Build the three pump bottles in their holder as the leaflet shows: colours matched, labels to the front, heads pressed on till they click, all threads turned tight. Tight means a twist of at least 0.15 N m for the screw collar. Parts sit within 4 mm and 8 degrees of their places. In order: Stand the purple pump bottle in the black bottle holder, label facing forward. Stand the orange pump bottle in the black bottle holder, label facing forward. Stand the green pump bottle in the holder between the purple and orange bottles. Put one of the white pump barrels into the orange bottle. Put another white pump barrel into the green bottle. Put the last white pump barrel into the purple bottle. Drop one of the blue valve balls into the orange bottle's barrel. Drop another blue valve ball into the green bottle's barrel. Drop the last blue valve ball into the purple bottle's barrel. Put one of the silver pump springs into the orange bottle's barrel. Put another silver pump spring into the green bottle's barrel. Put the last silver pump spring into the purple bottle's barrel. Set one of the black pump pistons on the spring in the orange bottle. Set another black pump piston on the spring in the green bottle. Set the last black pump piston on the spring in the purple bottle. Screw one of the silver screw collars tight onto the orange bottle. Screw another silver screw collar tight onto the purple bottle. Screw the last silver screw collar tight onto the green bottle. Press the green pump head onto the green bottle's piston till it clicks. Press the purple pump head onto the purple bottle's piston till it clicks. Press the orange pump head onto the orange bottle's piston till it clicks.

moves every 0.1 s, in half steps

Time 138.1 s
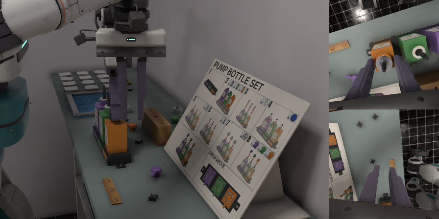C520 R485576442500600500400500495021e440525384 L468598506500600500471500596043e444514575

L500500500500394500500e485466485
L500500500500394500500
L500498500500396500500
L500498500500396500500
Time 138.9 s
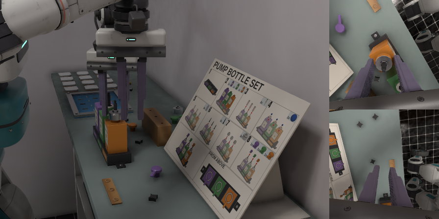C520 R485576442500600500400500495021e440525384 L468598506500600500401500510043e439504570

L500500500500500502480
hold
hold
hold
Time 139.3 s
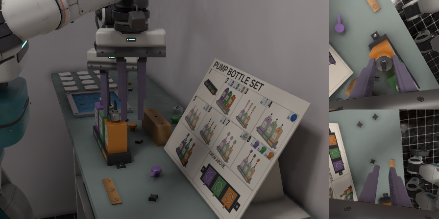C520 R485576442500600500400500495021e440525384 L468598506500600500401500510035e439504570

hold
hold
L500500500500508500500
L500500500500546500500
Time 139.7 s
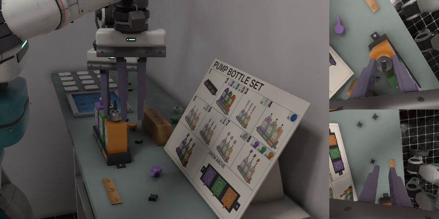C520 R485576442500600500400500495021e440525384 L468598505500600500401500513034e439504570

L500500500500586500500
L500500500500604500500
L500500500500606500500
L500500500500606500500
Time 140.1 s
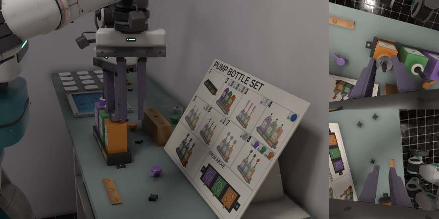C520 R485576442500600500400500495021e440525384 L468598505500600501442499581034e443510573

L500500500498608500500
L500502500498608500500
L500502500500606500500
L500500500500606500500
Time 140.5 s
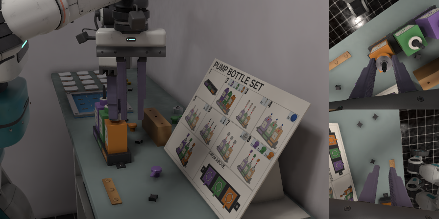C520 R485576442500600500400500495021e440525384 L468598506500600501520499598034e445517575

L500500500498608500500e508522509
L500500500498608500500
L500502500500608500500
L500502498500608500500
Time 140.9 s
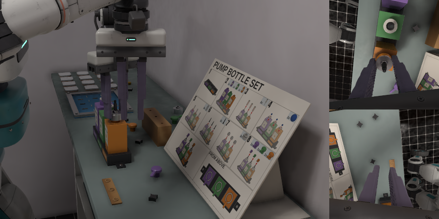C520 R485576442500600500400500495021e440525384 L468599506500600500585500552034e447522577

L500500500500606500500
L500500500500606500500
L500500500500608500500
L500500500500608502500e504514501
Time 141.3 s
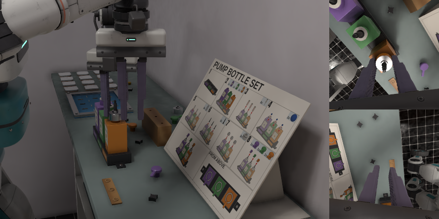C520 R485576442500600500400500495021e440525384 L468599506501600500599499484034e448527578

L500500500500606502500
L498502500500606500500
L498502500500608500500
L500500500500608502500
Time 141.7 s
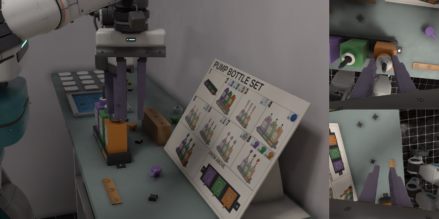C520 R485576442500600500400500495021e440525384 L468599506500600500547499412034e449530579

L500500500502608502500
L498500500502608500500
L498502500500606500500
L500500502500606500500e500506502
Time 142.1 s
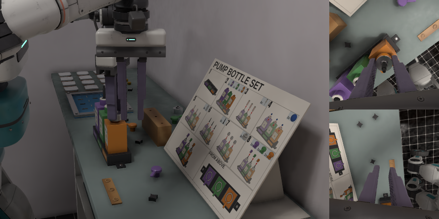C520 R485576442500600500400500495021e440525384 L468599506500600500468500405034e450534579

L500500500500608500500
L500500500502608500500
L500502500502600500500
L500500500500562500500
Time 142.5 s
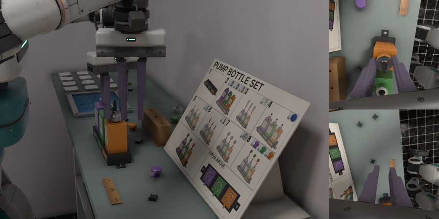C520 R485576441500600500400500495021e440525384 L468599505500600500412500452034e450536578

L500500500500522500500
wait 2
L500500500500500500510
L500500500500500500509
hold
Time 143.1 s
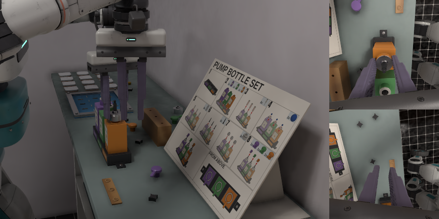C520 R485576442500600500400500495021e440525384 L468599505500600500410500456034e450536578

hold
L500500500500492500500
L500500500500454500500
L500500500500414500500
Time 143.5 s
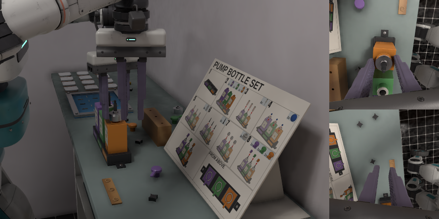C520 R485576442500600500400500495021e440525384 L468599506500600500418500443043e450536578

L500500500500396500500
L500500500500392500500
L500500502500392500500e496482501
L500500500500392500500
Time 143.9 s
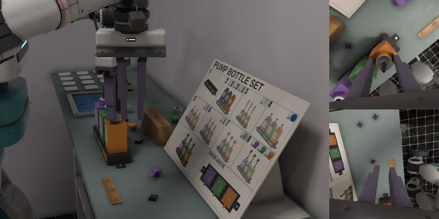C520 R485576442500600500400500495021e440525384 L468599506500600500484500401043e450533578

L500500500500392500500
L500500500500392500500
L500500500500392500500
L500500500498392500500
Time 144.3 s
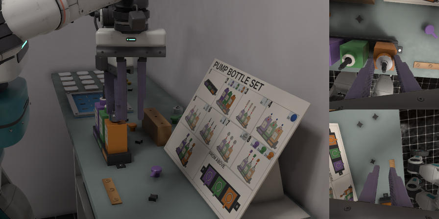C520 R485576442500600500400500495021e440525384 L468599506500600500562500421043e449530578

L500500500498392500500
L500500500500392500500e495478497
L500500500500394500500
L500500500500394500500
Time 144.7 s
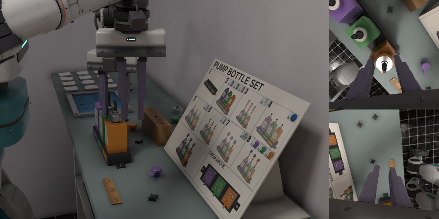C520 R485576442500600500400500495021e440525384 L468599506500600500600500491043e448526578

L500500500500392500500
L500500500500400500500
L500500500500438500500
L500500500500478500500
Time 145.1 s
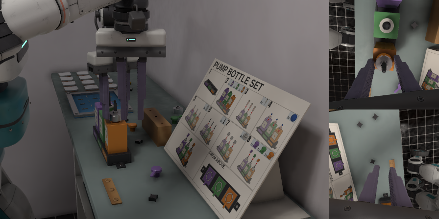C520 R485576442500600500400500495021e440525384 L468599506500600500585500553043e447523577

hold
L500500498500500500480
hold
hold
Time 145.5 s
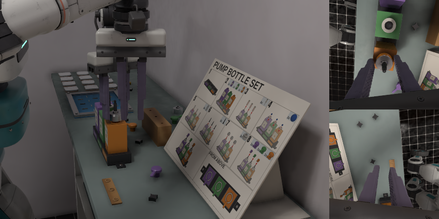C520 R485576442500600500400500495021e440525384 L468599505500600500582500557043e447523577

hold
L500500500500508500500
L500500502500542500500
L500500502500578500500
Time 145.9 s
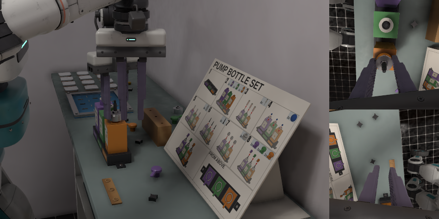C520 R485576442500600500400500495021e440525384 L468599505500600500586500551034e448524577

L500500500500594500500e503510503
L500500500500596500500
L500500500500596500500
L500500500500596500500
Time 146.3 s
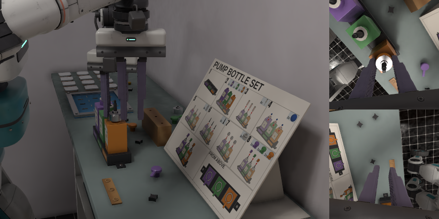C520 R485576442500600500400500495021e440525384 L468599506500600500599500484034e449527578

L500500500500598500500
L500500500500598500500
L500500500500596500500
L500500500500596500500
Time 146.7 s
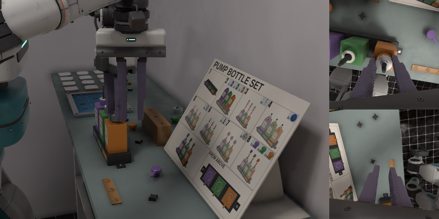C520 R485576442500600500400500495021e440525384 L468599506500600500554500416034e449531578

L500500500500596500500
L500500500500598500500
L500500500500598500500
L500500500500590500500e500502500
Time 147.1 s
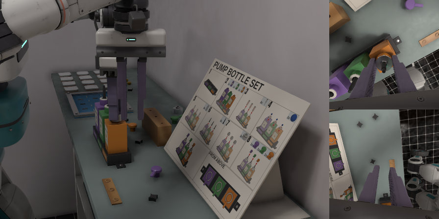C520 R485576442500600500400500495021e440525384 L468599506500600500484500401034e450534579

L500500500500556500500
hold
hold
hold
L500500500500502500510
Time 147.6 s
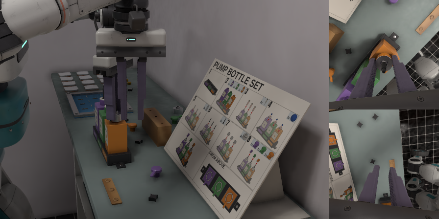C520 R485576442500600500400500495021e440525384 L468599506500600500461500408034e450534579

L500500500500502500509
hold
hold
L500500500500502500500
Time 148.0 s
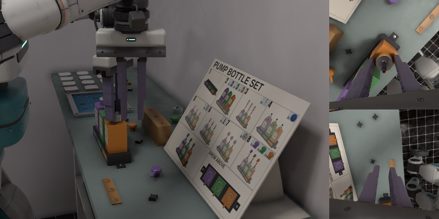C520 R485576442500600500400500495021e440525384 L468599506500600500460500408044e450534579

hold
hold
hold
hold
L500468500
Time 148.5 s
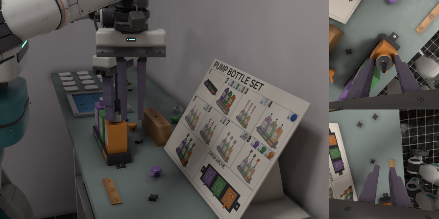C520 R485576442500600500400500495021e440525384 L468599506500600500460500408043e450534579

L500436502
L508424517500496500500
L518428535500492498500
L530456563500490498500
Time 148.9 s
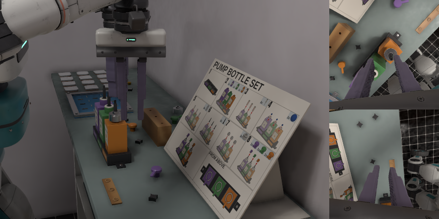C520 R485576441500600500400500495021e440525384 L471583511501600499463500407043e448527581

L541490585500486498500
L547510596499484496500
L545518597499484496503
L545522595499482494500
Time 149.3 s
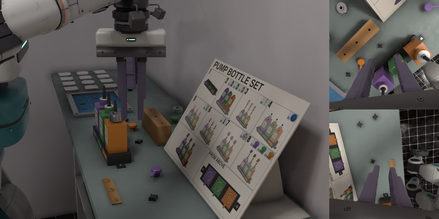C520 R485576442500600500400500495021e440525384 L481585532504600499475500403043e443529596

L544526593499480494504
L544528593501480496500
L546530592501482496500
L546532592501482494500
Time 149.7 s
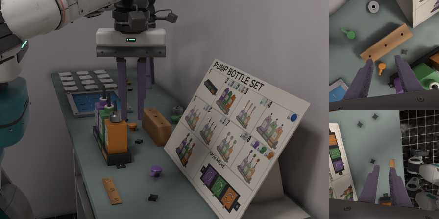C520 R485576441500600500400500495021e440525384 L491591553508600499489500401047e437534608

L544534593501480494500e473514538
L544534591501480494500
L543536589501480494500
L543542589501482494500
